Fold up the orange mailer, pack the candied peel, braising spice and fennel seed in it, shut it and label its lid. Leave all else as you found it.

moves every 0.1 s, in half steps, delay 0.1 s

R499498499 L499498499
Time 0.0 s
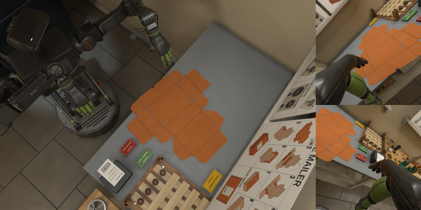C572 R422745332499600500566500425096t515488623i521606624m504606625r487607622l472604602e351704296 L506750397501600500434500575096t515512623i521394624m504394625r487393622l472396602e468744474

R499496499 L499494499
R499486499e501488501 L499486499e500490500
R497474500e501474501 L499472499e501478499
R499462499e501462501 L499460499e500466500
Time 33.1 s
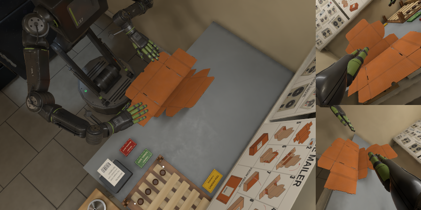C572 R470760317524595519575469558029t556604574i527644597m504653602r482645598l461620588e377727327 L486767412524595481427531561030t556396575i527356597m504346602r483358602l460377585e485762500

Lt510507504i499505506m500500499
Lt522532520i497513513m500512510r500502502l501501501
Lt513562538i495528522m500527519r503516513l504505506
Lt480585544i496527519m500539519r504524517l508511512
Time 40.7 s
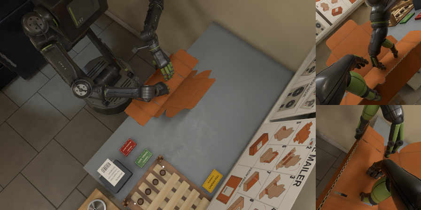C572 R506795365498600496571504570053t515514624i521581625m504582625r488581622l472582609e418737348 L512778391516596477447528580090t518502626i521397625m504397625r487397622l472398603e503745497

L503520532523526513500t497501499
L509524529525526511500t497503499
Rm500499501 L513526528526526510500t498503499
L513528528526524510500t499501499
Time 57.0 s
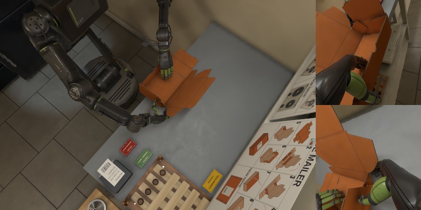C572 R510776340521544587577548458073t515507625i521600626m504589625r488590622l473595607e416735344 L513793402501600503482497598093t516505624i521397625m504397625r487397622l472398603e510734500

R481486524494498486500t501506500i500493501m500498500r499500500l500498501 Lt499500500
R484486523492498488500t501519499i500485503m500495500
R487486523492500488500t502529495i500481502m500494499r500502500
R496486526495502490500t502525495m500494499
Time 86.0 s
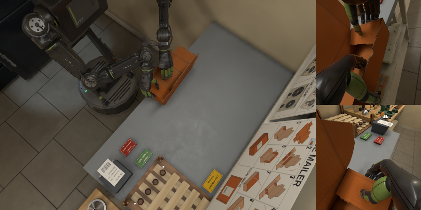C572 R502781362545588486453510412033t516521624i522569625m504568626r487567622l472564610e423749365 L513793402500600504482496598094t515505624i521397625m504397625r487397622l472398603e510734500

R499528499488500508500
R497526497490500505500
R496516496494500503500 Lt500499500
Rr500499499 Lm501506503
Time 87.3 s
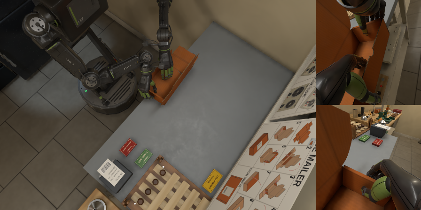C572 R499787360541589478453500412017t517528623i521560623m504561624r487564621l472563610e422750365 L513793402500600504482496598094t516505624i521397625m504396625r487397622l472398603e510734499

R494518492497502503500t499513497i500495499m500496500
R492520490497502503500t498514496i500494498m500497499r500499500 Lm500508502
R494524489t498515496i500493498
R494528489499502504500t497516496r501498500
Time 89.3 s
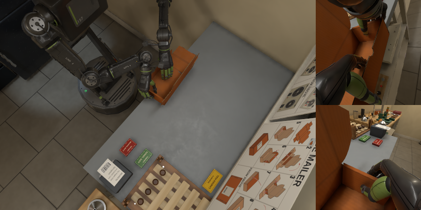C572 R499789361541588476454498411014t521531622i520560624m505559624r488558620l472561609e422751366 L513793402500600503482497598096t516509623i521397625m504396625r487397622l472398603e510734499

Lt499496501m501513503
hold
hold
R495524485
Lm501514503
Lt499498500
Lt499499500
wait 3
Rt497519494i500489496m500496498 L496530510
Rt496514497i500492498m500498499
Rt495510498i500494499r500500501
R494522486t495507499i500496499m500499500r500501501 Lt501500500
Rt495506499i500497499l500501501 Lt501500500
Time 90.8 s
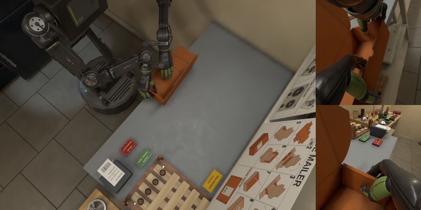C572 R499789361541588476453498412016t521529623i521560625m504559624r488558621l472561609e422751366 L513793402500600503482497598093t515505624i521397625m504397625r487397622l472398603e510734499

Rt495505499i500498499m500501500r500499500 L496532510
R495518488t495505499i500499500m500501500r500499500 Lt499499500
Ri499500500l500499500
Rt495505499i500501500 L495516512
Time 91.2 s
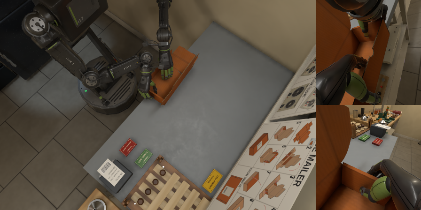C572 R499790360540588477453498412019t520526624i521560625m504559624r488557621l472562610e422751366 L513793402500600503482497598093t517505624i521397625m504398625r487397622l472398603e510734499

L496476510
Ri500499500l500499500 L497436506m501513502
Rt497505500 L499402499t499503500m500501499
L500402497501502501500t500504500m499490498
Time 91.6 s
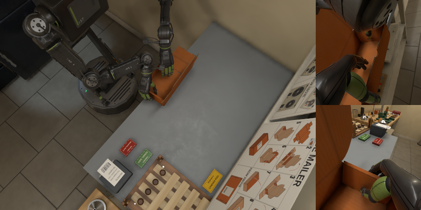C572 R499791359539589476453497412021t518525624i521561625m504560624r487558621l472561609e421751366 L513784403498600508483491598087t515505624i521397625m505409628r487397622l472398603e511731499

Rt498504499l500499500 L505422488490508502500t500504500m499489498
L514450475476516503500
L524480465465526503500m500497499
Rl500499500 L529498459456530504500
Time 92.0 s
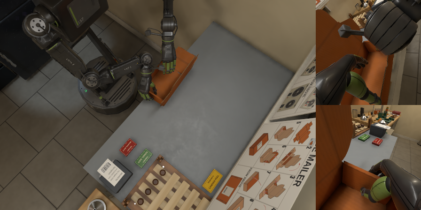C572 R499791359539589476453497412021t518525624i521561625m504560624r487558622l473560609e421751366 L515770399497600497492503600096t515509624i521397625m504398626r487397622l472398603e513725500

L532506459452530502500m500499500
L529506456452528502500
L516508450456524501500
Rt499504500 L494512441465522500500
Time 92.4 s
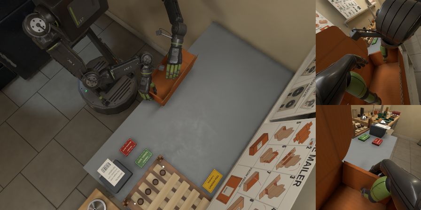C572 R499791359539589476453497412021t518525624i521562625m504560624r487558622l473559609e421751366 L521771389490593466513536593096t515510624i521397625m504397625r487397622l472398603e511732500

L467516430475516501500
L448522426482512500500e478538440
L444538431490508499500
L456544444496504499500
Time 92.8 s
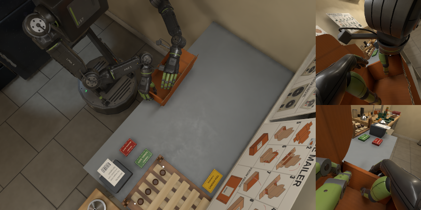C572 R499791359539589476453497412021t519525624i521561625m504560624r487558622l473559609e421751366 L514775374484586451523552582096t515510624i521397625m504397625r487397622l472398603e506742488

L474526469
L491506492
L497498500499500499500
hold
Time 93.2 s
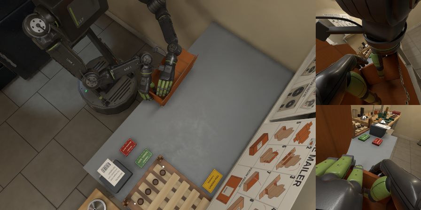C572 R499791359539589476453497412021t519525624i521562625m504560624r487558622l473559609e421751366 L510780368484585450524552582096t515510624i521397625m504397625r487397622l472398603e502746481

L497498500
L496502499
L494516495
L492530490
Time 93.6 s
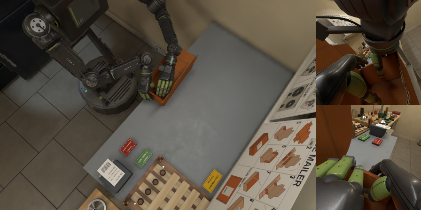C572 R499791359539589476453497412021t519525624i521562625m504560624r487558622l473559609e421751366 L510782367484585450524553581096t515510624i521397625m504397625r487397622l472398603e501747481

L493532493
L496530499
L497536500i500503501
L496542499i499505502m499504501
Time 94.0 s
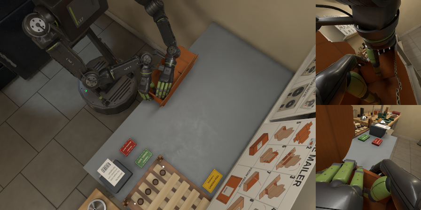C572 R499791359539589476453497412021t519526624i521562625m504561625r487558622l473559609e421751366 L510785367484583447524555580096t516509624i521393623m505393624r487397622l472398603e499750479

L494542497t499501500i499507503m499506502
Li499509503m499508502
L493538496i499511504m499510503
Lt499504499i500512504m499511503
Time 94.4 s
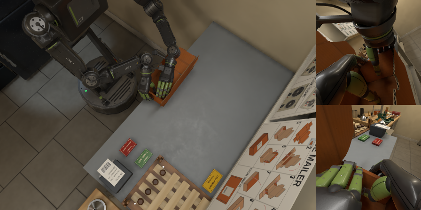C572 R499791359539589476453497412021t519526624i521563625m504561625r487559622l473559609e421751366 L510785367484582445524557579096t515507625i521391623m505391624r487397622l472398603e498751479

Li500513504m498512503
Lt499504499m498513503
Rt500506499i500494498 L493540496513500498500t499505498m498514503
Rt500509498i500492497m500497499r500498499 L493544496m498515503
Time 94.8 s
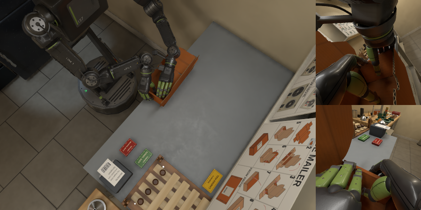C572 R499791359539589476453497412021t519526624i521563625m504561625r487559622l473559609e421751366 L510785367483582445523558578096t515507625i520396625m505392624r487397622l472398603e498751479

L493548496t499505498
Rt499510498i499491498m500495499l500499500 Lt499506498m498516502
Lm498517502
Lt499507498m498518502
Ri500491497l500499500 Li502508502m498519502
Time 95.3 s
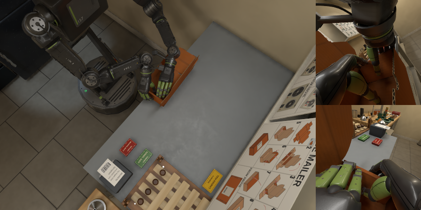C572 R498791359539589476453497412020t520527624i521562626m504560625r487558621l473558609e421751366 L510785367483581444523558578096t515507624i520397625m505392625r487397622l472398603e497752479

Lm498519502
L494550497t500507498m498520502
R501502496 Lm498520502
Lm498521502
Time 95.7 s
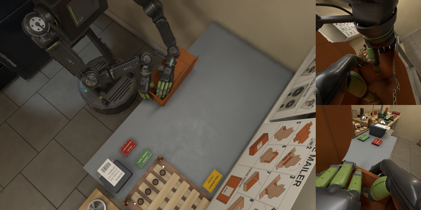C572 R498791359539589476453497412019t520526624i521561625m504560625r487558621l473557609e421751366 L510785367483581444523558578096t515509624i520397625m505393625r487397622l472398603e497752479

R501502496500500500500 Lm498522502
hold
Li503508502m498523501
hold
Rt499511497r501500500 Li503507502m497524501
hold
Rt499509498i499493498m500497499r500500501 L493550499t499506498m497525501
Rt500504499i500497499m500499499r499500500 L494536500i504507502
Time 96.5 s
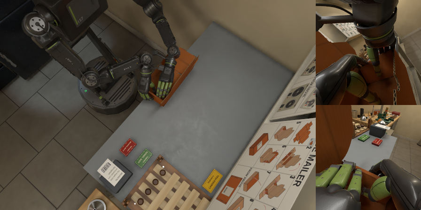C572 R498791359539589475453497412019t520526624i521561625m504560625r488558621l473557609e421751366 L510785367483581444523559577096t515509624i520398625m504394625r487397622l472398603e497752479

Rt500499500i500501500m500501500l500501500 L497518503m498526500
Rt500497500i500503500m500503500r500503499l500503500 L506506508m498526500
Rt500497500i500504500m500504500r500504500l500504500 L515500513t501499500i502503501m499510501r500505500l500503502
R497502500m500503500 L515504513t501496501i499503501m501487500r500500499l500500501
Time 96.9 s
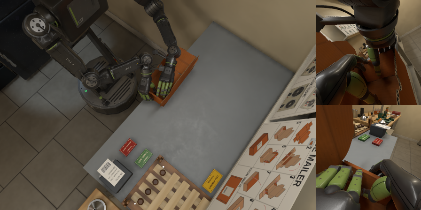C572 R499792359539589476453497412025t520523625i521563625m504562625r487560621l473559609e421751366 L511785367483583447523555580093t514515622i524396625m502417626r487397622l472398604e499751480

R494504500 L511518512t501495502m502485501r500499500l500499500
R493504502 L502524507i499497499m502490499
L497532503m501494499
R499502499 L496534502t498499500
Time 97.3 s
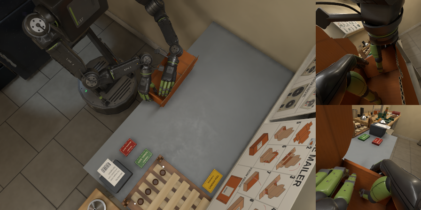C572 R498792359539589476453497412029t520521625i521566625m504564625r487562621l473561609e421751366 L513786369484585450524553582095t517509624i522399626m504398626r487397622l472398604e500749480

Lt497500500
hold
Rt499502500 Lt496502499
Rt494503500m500497501r500497500l500496500
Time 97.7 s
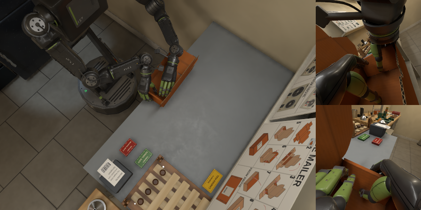C572 R498792359539589476453497412029t520521625i521566625m504564625r487562621l473561609e421751366 L514786370485586452524551583094t518507625i521399626m504397625r487397622l472398603e500748480

R498502496t494502500m500496500r500495500l500494500 Lt495503499
Rt496505499i500498499m500500499r500498500l499500500 L492530500t494503499
R498500496t501519496i500492498m500498498r501498499l500504500 L492528500
R498498496t503531490i499486496m500495497 Lt494503498
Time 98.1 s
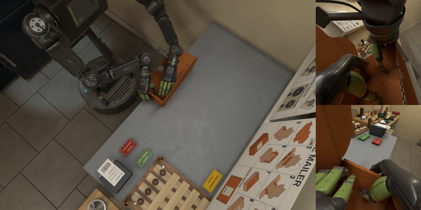C572 R498792359539589476453497412026t517523625i521565625m504563625r487559622l472558610e421751366 L513786370485586452524550583095t517508624i521399626m504397625r487397622l472398603e500748480

R498496493503500500500t502533487i499484494m500493497r501496498 Lt494504498
R495494490504502498500t501531488m500493497r500495498
R495490490506502497500t502530488i499483494m500491497l500498500 Lt493505498
R495486493507500495500t502526490i499484495m501492498r500496499l500497500 Lt493505498
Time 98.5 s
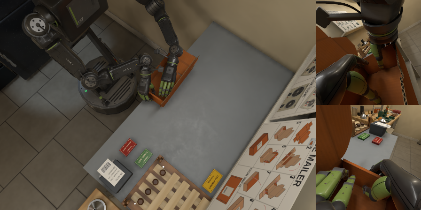C572 R498793358539589478452499412010t516534622i521560623m504559623r488557620l473562610e420752366 L513786369485586452523551583095t517508624i521399626m504397625r487397622l472398603e500748480

R497482497508500494500i500484494m501492497r500499500l500496500
R498480496508500494500t503521491i500483493m501491497l500496500 Lt492504498
R500478497508500494500t503523490i500482493m500490496r500499500l500496500
R499478499507500493500m500491497
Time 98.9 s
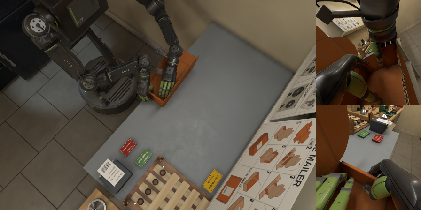C572 R498792358542589483453506412004t515537622i521556624m505556624r488555620l473557610e418752364 L513786369485586452523550583096t517509624i521399626m504397625r487397622l472398603e501748480

R500480500t504526489m500491497l500497500 Lt491504498
R500484500t504527488i497483493m500490496r500499500
R500486500501500499500t504529488i496483493l500497500
R499478501t504529487i495482493m501489495r500498500
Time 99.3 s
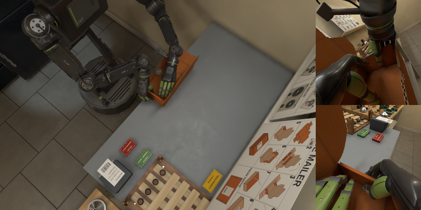C572 R498790357544589485452509412004t516536623i525555625m504555625r488555620l473554610e417752363 L513786369485587452523550583096t515509624i521399626m504397625r487397622l472398603e501748480

R497480503
hold
Rt506529486i504481491m500488493r501497499
Lt493505497
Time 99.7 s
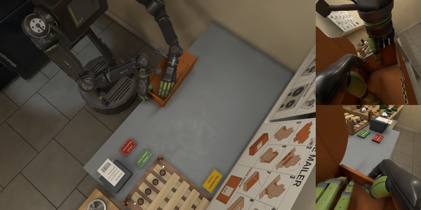C572 R498789357544589485452509412004t515536624i516555625m505555625r487554621l473552610e417752363 L513786369485587452523550583096t514509624i521399626m504397625r487397622l472398603e501748480

R499492501500500500500
R497498503494500503500 L495530506
R499504504490500505500 Lt491504498
R499512504489500506500 Lt492504498
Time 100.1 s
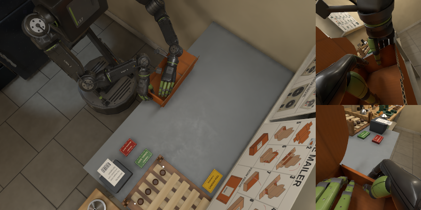C572 R498789357543589483453506412004t516536624i516555625m503554625r488554621l473552610e418752363 L513786369485586452523550583096t514509623i521399626m504397625r487397622l472398603e501748480

R499516504490500508500
R497520503493500507500 Lt495506497
R499522501496500504500t504528487i503480491m501489495
R497522500499500504500 Lt495506497
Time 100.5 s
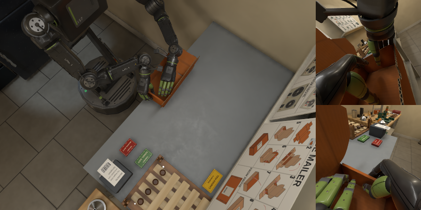C572 R498790358541588476453498412003t517537623i517555625m503554624r488553620l473552610e420751365 L513786370485586452524550583095t512508624i521399626m504397625r487397622l472398603e500748480

hold
Rt500528487i498482492m502490495 Lt496506497
Lt498505498
L500528500t497505498
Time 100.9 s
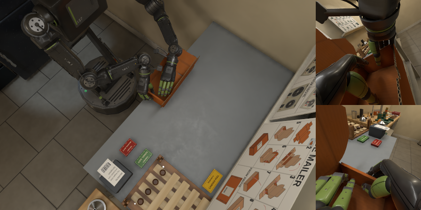C572 R497790358540588475453497412003t519537624i522555625m503553624r488553620l473552610e420752365 L512786370485586452524551583095t512507623i521399626m504397625r487397622l472398603e500749480

Lt500504499
R501518499t498524490i498485494m501492496r499500500 Lt498503499
R501516499t496517493i498489495m501493497 L499528501t501502500
R501514499t496513496i499491497m501494498r500501500 Lt498500500
R501514499t495509497i500492497m501495498 Lt501500500
Rt495507498i500493498r500501501 Lt499498500
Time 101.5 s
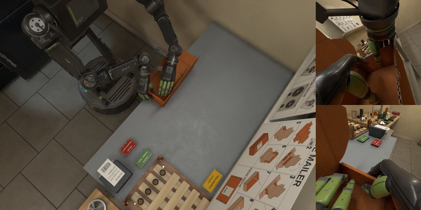C572 R497790358540588475453497412004t518536624i521556625m504554625r488554621l473552610e420752365 L513787370485586452524551583092t513505624i521399626m504397625r487397622l472398603e500749481

Rt495506498i500494498m500496498 Lt500498501
Rt496505498i499495498 Lt498496501
Rt497505498r500499500 L493526496t499496501
Rt497504499 Lt500496501
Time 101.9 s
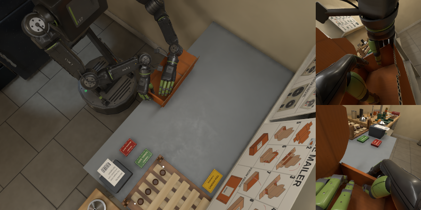C572 R497790358540588475452497412005t517535624i521556625m504554625r487555622l473552610e420752365 L513787371485586452524550583091t514504624i521399626m504397625r487397622l472398603e500749481

R503520500t498503499i500497499m500498499 Lt501490502i500504500m500507500r500506500l500503502
Rt500501500i500499500m500499500r500501500 Lt501488501i500509500m500512500r500511500l500507503
Rt501499500i500501500m500501500r500502500l500501500 Lt501488500m500512500r500511500l500507503
Rt501497500i500503500m500503500r500504500l500504500 L491524495i500505498m500511500r500511500l501507503
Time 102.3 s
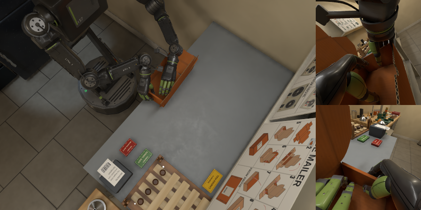C572 R498791357540588475452497412006t515535624i521557625m503555625r488554621l473552610e420752365 L513787371486587452524550583083t514502625i521405627m504404625r487403622l472401605e500748481

Rt501494500i500506500m500506500r500507500l500506500 Lt501497500i500506499m500505500r500504500l501508503
Rt500483500i500520499m500522500r500517500l500522500 Lt501501500i500503499m500504500r500504500
R494504500t499482500i500520499m501519500r500522500l499523501 Lt500502500i500499500m499500500l500504501
Ri500515500m501515500 Lt500502500i500502500m500501500
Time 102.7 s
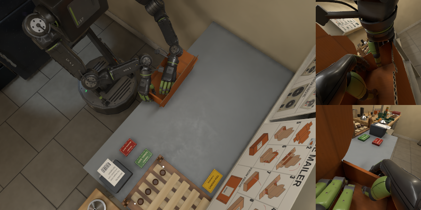C572 R498792358539589476453497412023t517527624i521566626m503564625r487563621l473561610e420752366 L514788370485586451524551582062t515490624i521413625m504413625r487412622l473411609e500749481

Rm500507500r500509500l500511499
Rr500503500 Lt501503501
Lt501503501
Lt501504501
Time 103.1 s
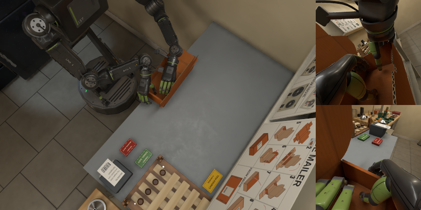C572 R498793358539589476453497412052t515514624i521581626m504580625r487580622l473582610e420752366 L513788370485586451524552582061t514490624i521414625m504414625r487413622l473412609e499750481

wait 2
R497496500 L491512498t502504500
R493480502e501492490 Lt502505500
R490464502
R487458502
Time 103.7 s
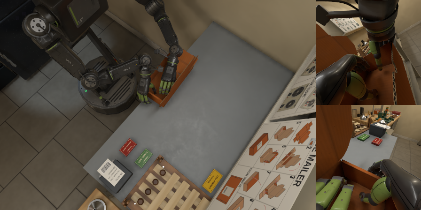C572 R497791358539589476453497412052t515514624i521581626m504581625r487580622l473583610e420751365 L513788370485586450524552582062t514491625i521415625m504414625r487413622l473412609e499750481

R490456508501500499500e511468470
R492456506e532416435
R487456502500498500500e536390427 L490510499t502505500
R483450498500488508500e517410442 L489488501
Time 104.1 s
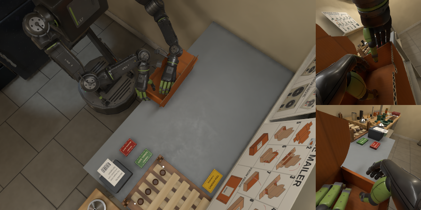C572 R496782360540588476453498412052t515514624i521581626m504581625r487581622l473583609e423743357 L513788370485585450524552582062t514491625i521415625m504414625r487413622l473412609e499750481

R487444502504474514500e499440456 L489460503t503505500
R497454503505458518500e489456461 L498420511t502502500e527470530
R506468505508446521500e484460464 L507396528t499497500e537454539
R512474505507442522500e484460467 L530406557e531456555
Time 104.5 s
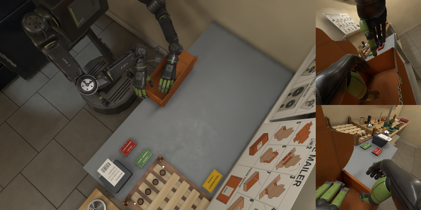C572 R494772360536592485470496405052t515514624i521581626m504581625r487581622l473583609e424728346 L512780371484585450524552582066t517496625i521415625m504414625r487413622l473412609e502747484

R513478504507442522500e484462470 L551434581500498503500e520466567
R514480505507442522500e484464472 L544458586513484506500
R514478505507440522500 L522470574529470510500
R513476506507440522500 L506476565536460511500
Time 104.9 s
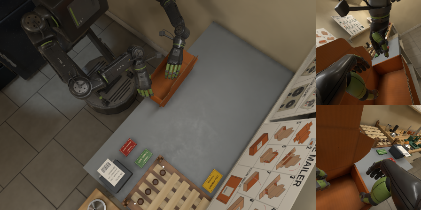C572 R497768362523597503514500401052t515514624i521581626m504581625r487581622l473583609e420720340 L521765386486587453519549585064t515493625i521415625m504414625r487413622l473412609e508737499

R513480504505442521500 L500480559540458512500
R516490509501434517500 L500480559542456513500
R518502513495426512500 L502482561542456513500
R518510516492422506500 L502482561542456513500
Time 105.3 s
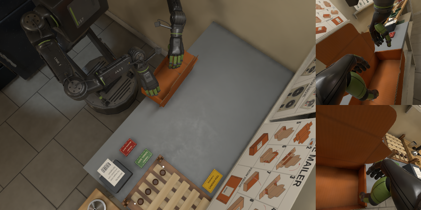C572 R500765364503599512556508417052t515514624i521581626m504581625r487581622l473583609e418714337 L522761401489596475488523596063t515493625i521415625m504414625r487413622l473412609e512722510

R518512519492422506500 L507482561539456514500
R517512520492422506500 L530484562524454521500
R518512519492422506500 L554488565507452531500
R518524519494422503500 L569492570495450536500
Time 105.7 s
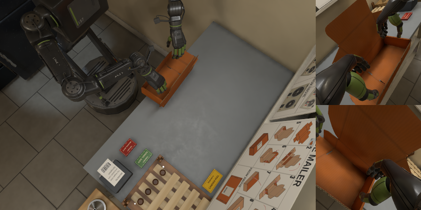C572 R504767367493600505592509461052t515514624i521581626m504581625r487581622l473583609e417713336 L526758415483598495455496589063t515493625i521415625m504414625r487413622l473412609e513716515

R516538515496422502500 L574494567490450534500
R512556511500426500500e509520511 L583514537494458530500
R510566507503434500500 L591538498498466526500
R503582500501460501500 L595558472500474521500
